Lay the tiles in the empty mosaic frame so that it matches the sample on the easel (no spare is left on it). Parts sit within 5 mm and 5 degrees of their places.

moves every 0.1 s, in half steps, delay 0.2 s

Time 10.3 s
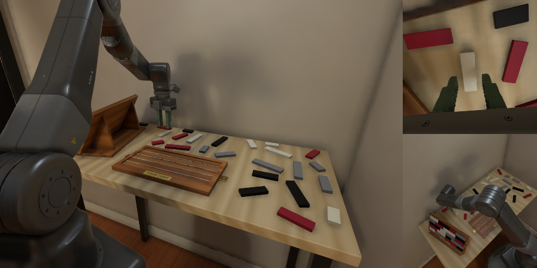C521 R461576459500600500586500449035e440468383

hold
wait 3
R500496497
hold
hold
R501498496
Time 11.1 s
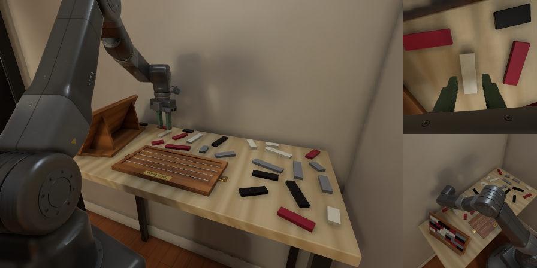C521 R461576459500600500586500449035e440468384

hold
R500502497
R499516499
R496530499
R499528499
R500516497
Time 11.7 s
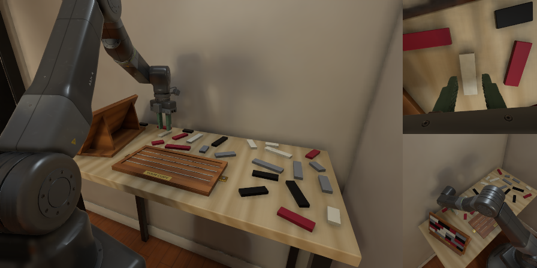C521 R461580459500600500586500449035e440469385

hold
R500500497
R500498500500500500479
hold
R500500497
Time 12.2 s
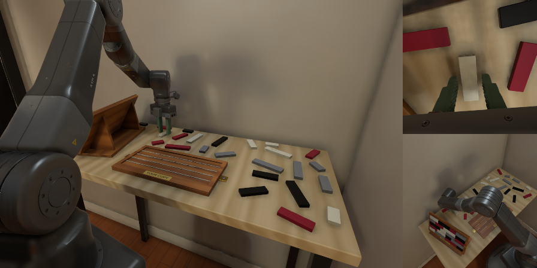C521 R461582459500600500586500449035e440470386

hold
hold
hold
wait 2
R500480497500506500500
R500462492499518501500
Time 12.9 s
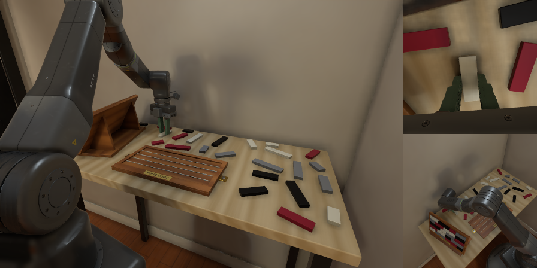C521 R461582459500600500586500449023e440470386

R500448472496536501500
R499448449493554501500
R498460431493562501500
R499476421493562501500
R499488415492562500500
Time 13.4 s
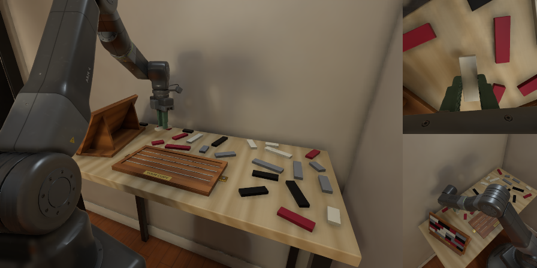C521 R460572450498600497561498421023e440462377

R498496414491562497500
R496498415491562497500
R498498417491562497500
R498500417491562497500
R496504418491560497500
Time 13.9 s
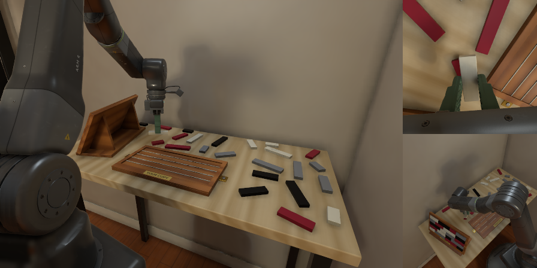C521 R460570430496600491514492401023e440455367

R498510431491552497500
R499516449493540496500
R498518473494528497500
R498516490496518499500
R500510497
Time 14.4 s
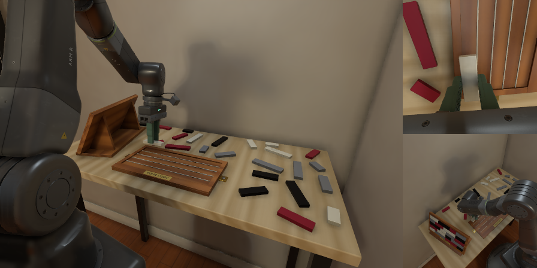C521 R459574412494599486465485407023e440450358

R501502499500502500500
hold
hold
R497508500
R494516500
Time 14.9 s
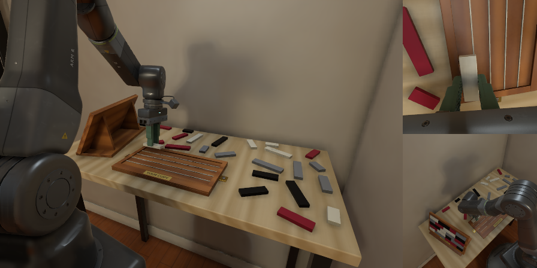C521 R459575412494599486462484409023e441451359

R494518500
R497516500
R497510500
R497504503501500499512
R497498503
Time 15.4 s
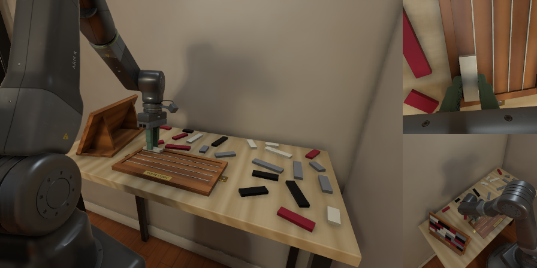C521 R458579413494599486462484409023e440452362

hold
hold
hold
hold
hold
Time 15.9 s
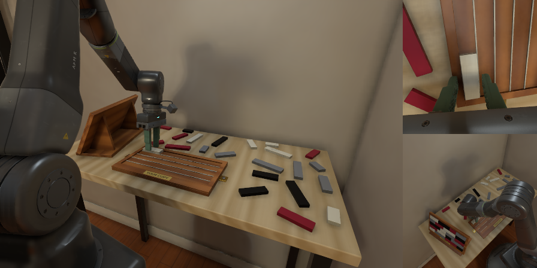C521 R458579413495599486462485409035e440453363

hold
R504480499501494501500
R516460504503484503500
R548454516506466503500
R582464530507448504500
R601478537507442504500
R605492541509440503500
R605498541510440501500
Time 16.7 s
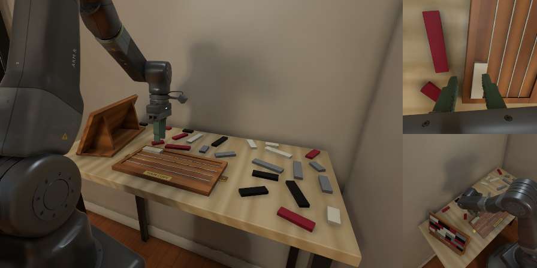C521 R470570418495599489491489401035e446452361

R607500540510440501500
R605500538507440501500
R607500540508440500500
R605500541508438500500
R602504538507440499500
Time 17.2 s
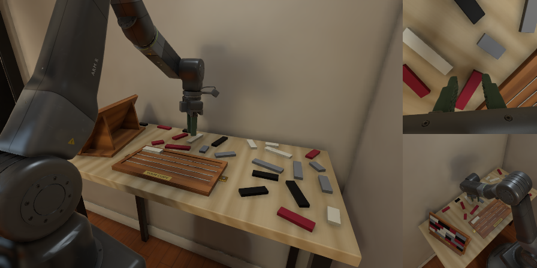C521 R496570428497600494540496408035e457458368

R585512533506450497500
R564520523506460497500
R534522511506472497500
R511522503503482497500
R500512500
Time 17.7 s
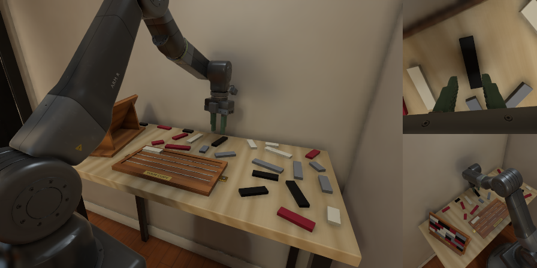C521 R520573438499600499578500438035e470469376

hold
hold
hold
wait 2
R496500499
hold
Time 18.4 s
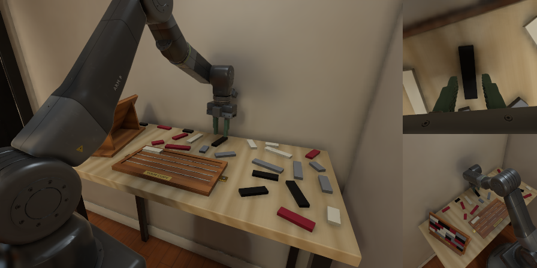C521 R522576439500600500583500444035e471470377

R499498499
hold
hold
R497516497501498501500
R497534497
R497532497
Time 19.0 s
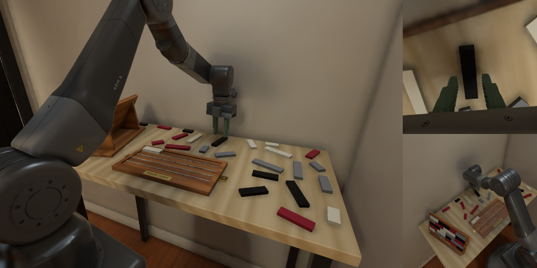C521 R522576439500600500583500444035e471470377

R499516499
R499504499
hold
R499498499500500500479
R499500499
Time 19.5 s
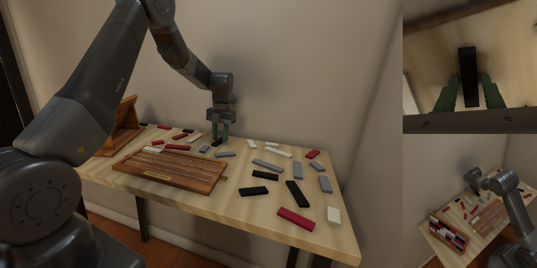C521 R522582439499600500584501445035e472472379

hold
hold
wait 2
R497482497500508500500
R493462493497518500500
R474446478496534501500
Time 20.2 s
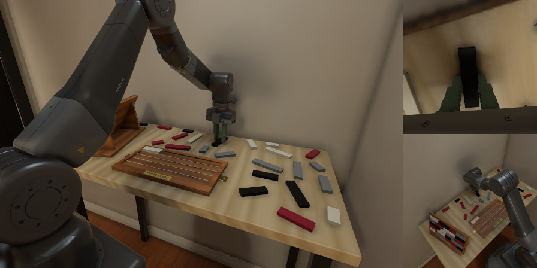C521 R521581439499600500582501443023e472472379

R454444461494550500500
R439458448494560500500
R430478443493560501500
R426494439492560500500
R426498439492560500500
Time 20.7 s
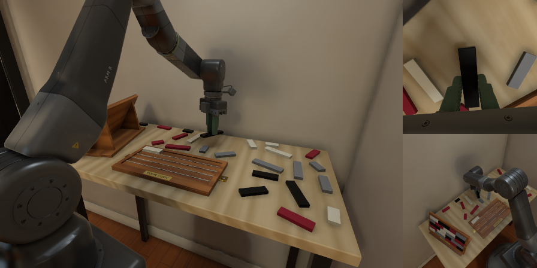C521 R511571430499600497554498416023e465463371

R426498439492560500500
R426498439490560499500
R426500439491560497500
R429502441491558497500
R441510448491552497500
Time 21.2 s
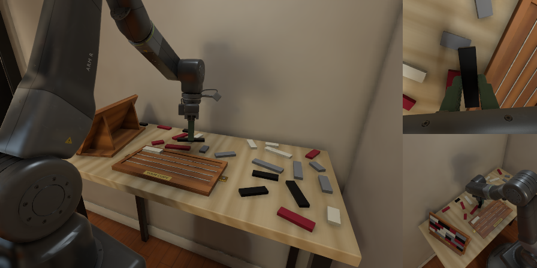C521 R489571412496599490496490401023e453452359

R456516462493540496500
R476518479496528499500
R491516492497518500500
R500510497
hold
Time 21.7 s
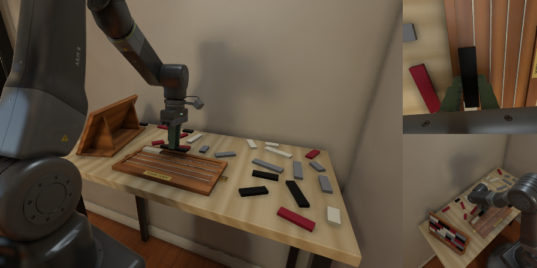C521 R479574404494599486464485408023e449450356

hold
R499508499
R497516500
R497518500
R499514499
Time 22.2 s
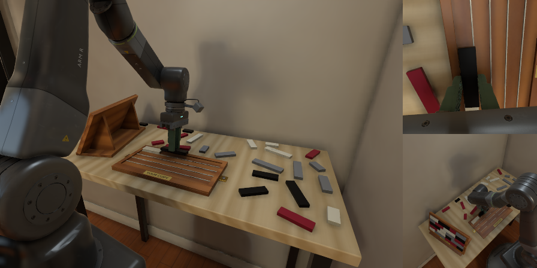C521 R479576404494599486462485409023e450451357

R497508500
R494502503500500500512
R494500503
hold
hold
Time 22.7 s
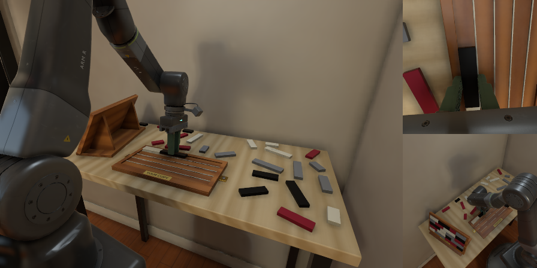C521 R478579405494599486462484409024e450452360

hold
hold
R497480500503494500500
R493464507503486500500
R478458531507470501500
R461464557510454501500
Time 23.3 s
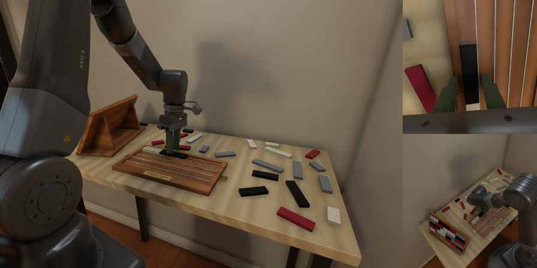C521 R478576406495599487467486407035e449451358

R450476571513448501500
R447490577513446501500
R447500577511446500500
R450506574510448498500
R458514560508454500500
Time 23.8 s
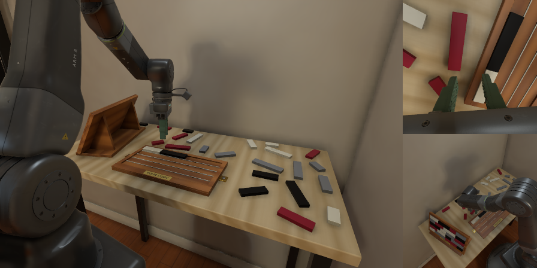C521 R465571424498600495513495401035e442452361

R469520543507464499500
R483522523506476500500
R494518506504484501500
R501510499
hold
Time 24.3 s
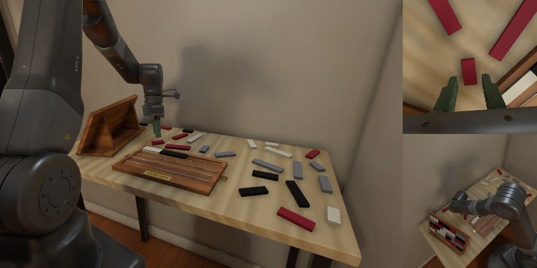C521 R458576435500600500542500409035e439456368

hold
R500498497
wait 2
R499516499501500499500
R497534497
R497530497
R499516499500500500500
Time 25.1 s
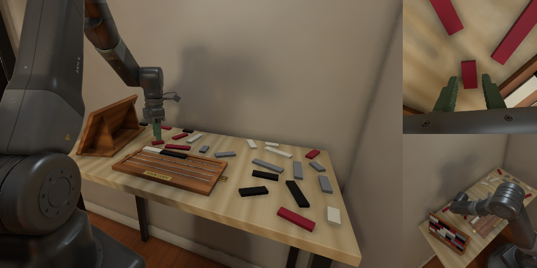C521 R458579435500600501542501409035e439456369

R500506497
hold
hold
R500498497500500500479
hold
hold
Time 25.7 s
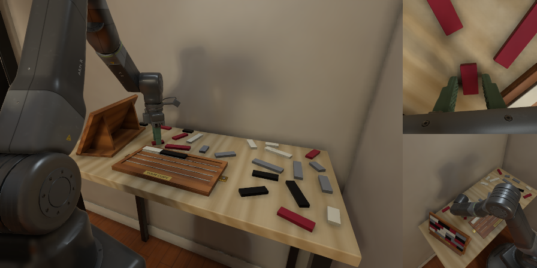C521 R458582435500600500542500409035e439458372

R501500499
hold
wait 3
R501478496500506500500
R507458490497512500500
R529444470496524501500
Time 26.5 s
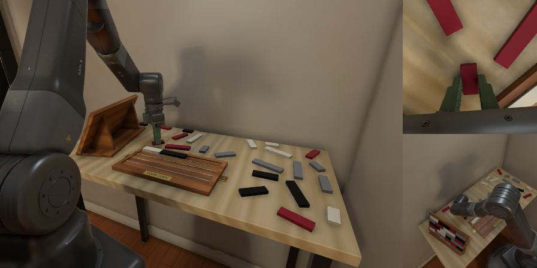C521 R458582435500600500542500409023e439458372

R553446446494538503500
R570462428493544501500
R577482421490542502500
R580494421489542500500
R581498420490544499500
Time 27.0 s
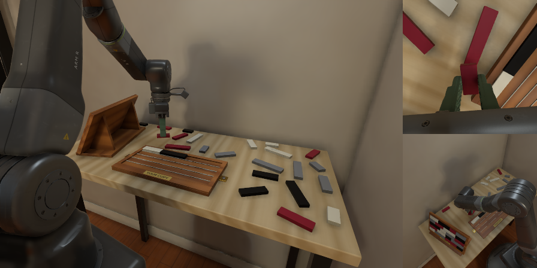C521 R470570423498600496514496401023e445451359

R581500420491544497500
R578504420490542499500
R566510433491536497500
R549514450491528497500
R527518473494518497500
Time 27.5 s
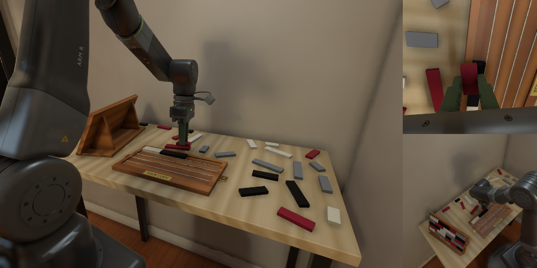C521 R489571404495599489478488403023e453450354

R510520487499512499500
R501514496499506499500
hold
hold
hold
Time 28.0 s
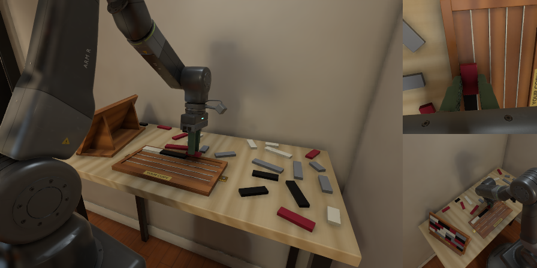C521 R496575397494599486462485409023e458451355

R496506499
R496514499501500501500
R496518499
R499516499
R496508501
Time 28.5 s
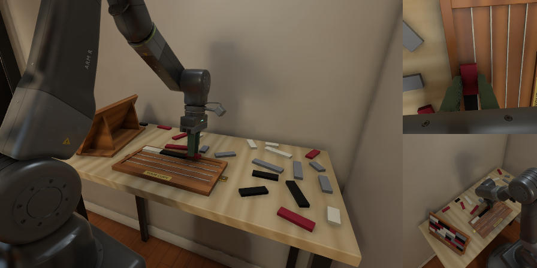C521 R496577397494599486462485409023e458452356

R496502504500500500512
hold
hold
hold
hold
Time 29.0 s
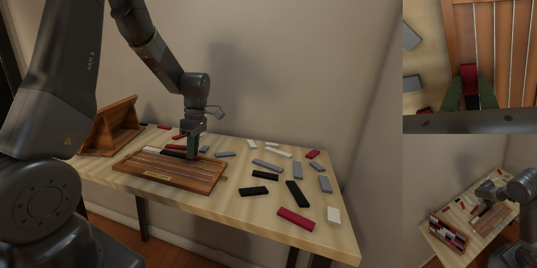C521 R495579398494599486462484409033e458453358

hold
R503478500503494500500
R513460504506486500500
R545456516508470500500
R580466530511456500500
R599482538513450498500
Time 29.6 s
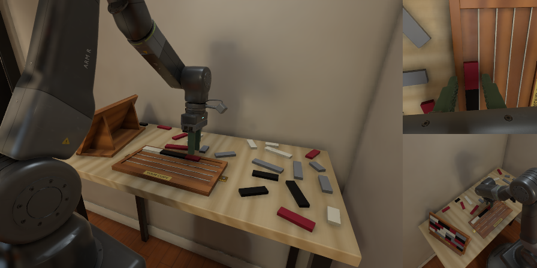C521 R498574398495599488469487406035e458451355

R601498537514450497500
R584512532511456497500
R563520525508464497500
R534524514506476497500
R511522503506486497500
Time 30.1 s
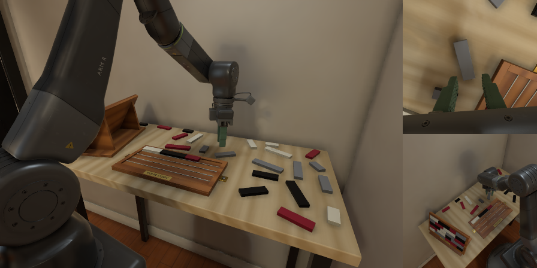C521 R523573409499600498514498401035e470457360

R499512499
R499502499501498499500
hold
hold
R496518499
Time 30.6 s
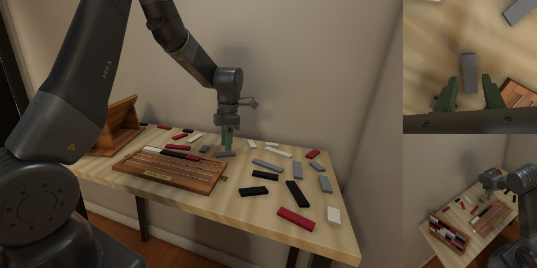C521 R525576409500600500521500402035e471459361

R493534499
R494530500
R497516497
R499506499500500500500
R499500499
R499498499
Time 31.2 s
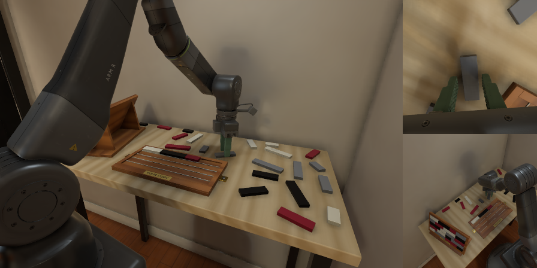C521 R524582409500600500521500402035e473461364

R499498499500500500479
R499500499
hold
hold
hold
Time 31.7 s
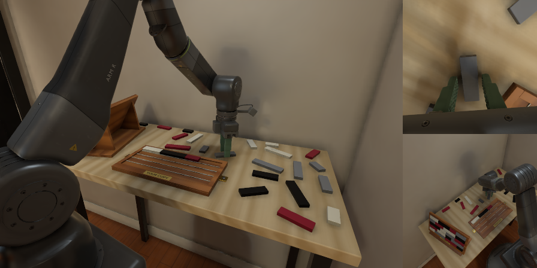C521 R524582409500600500521500402031e473461364

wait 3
R499480499499506499500
R496462493497514500500
R483446478493530501500
R468442458489544503500
R454458438486550503500
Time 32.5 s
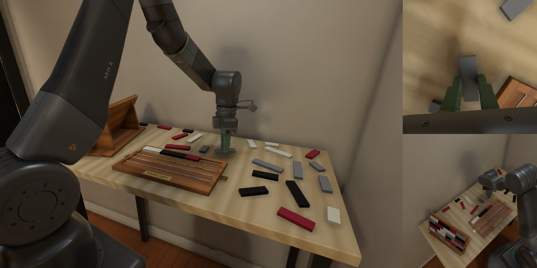C521 R523577408500600499513499401023e471459362

R448484430486550503500
R454506438487544502500
R464516454490536499500
R480520475493524499500
R493518490496514501500
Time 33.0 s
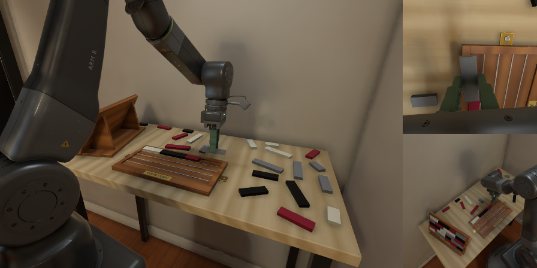C521 R512572393495599488471487405023e464452353

R500512497
R499504499500502500500
R499498499
hold
R499500499
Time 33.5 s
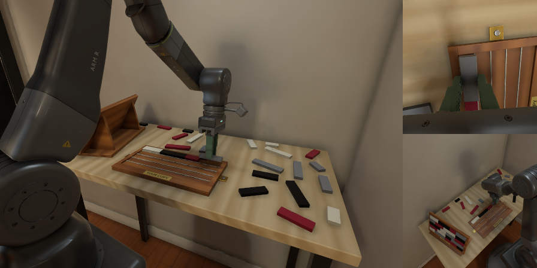C521 R510575391494599486462485409023e465453354

R496506499
R493512499
R494516500
R497516500
R500510500
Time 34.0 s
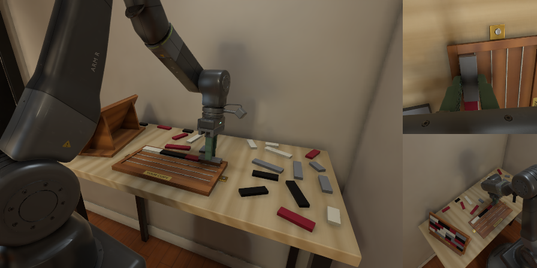C521 R510578391494599486462485409023e465454356

R500504500500500500512
hold
hold
hold
hold
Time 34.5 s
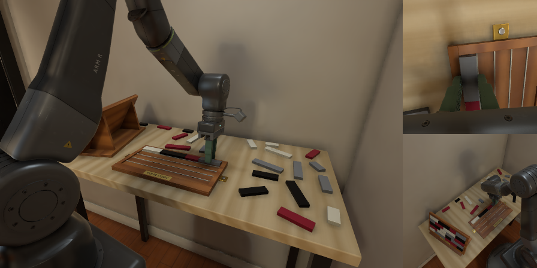C521 R510579391494599486462484409023e466454357

R499498499
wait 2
R499484499500492500500
R499472501503482500500
R496466513506466503500
R496468524509450506500
R495474534509442506500
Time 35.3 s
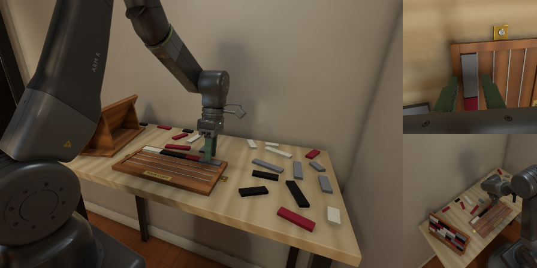C521 R510576392495599486468485407035e465453355

R492482540507440504500
R492490543507440504500
R493494544509440503500
R493496544509440503500
R491498544507440501500
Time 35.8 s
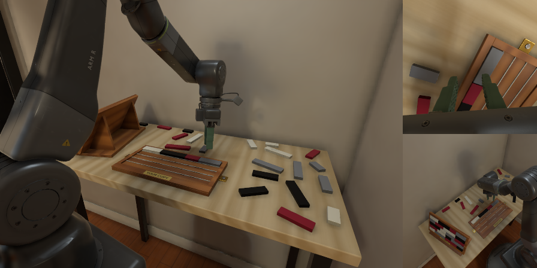C521 R508571401496599491519492402035e462452355

R491500544507440501500
R491504544507440501500
R493508544508440500500
R495512540507442499500
R495518526504450499500
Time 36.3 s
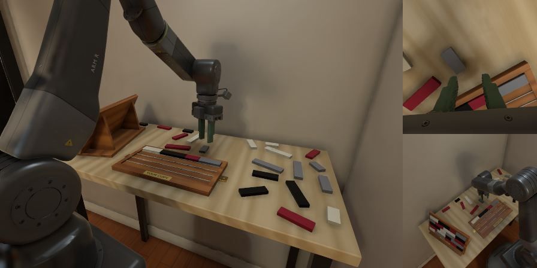C521 R506571415498600496572499431035e461455361

R497522514504460499500
R499516504503472500500
R499510499503484500500
R499504499501492499500
hold
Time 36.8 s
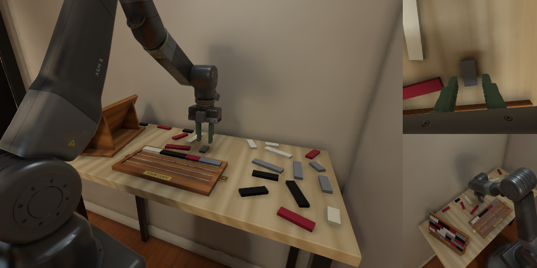C521 R506576420499600500593500463035e462457365

R499500499500500500500
hold
R500502497
R499516499
R497532497
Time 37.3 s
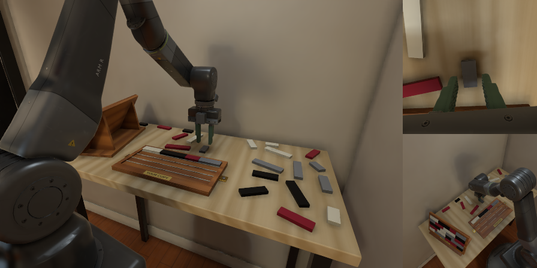C521 R506576420500600500594500465035e462458365

R497530497
R497516497
hold
R499500499
R500500500501500501479
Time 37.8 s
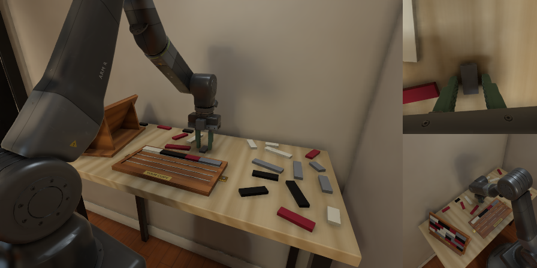C521 R505582420500600500594500465035e463460368

hold
hold
R500498497
hold
hold
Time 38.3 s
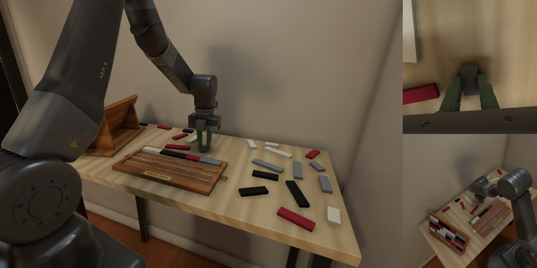C521 R505583420499600500594501465023e463460368

hold
R499482499501508499500
R493462499501518499500
R474450492504534499500
R455448489506550500500
R438460484506560500500
R428476482506560500500
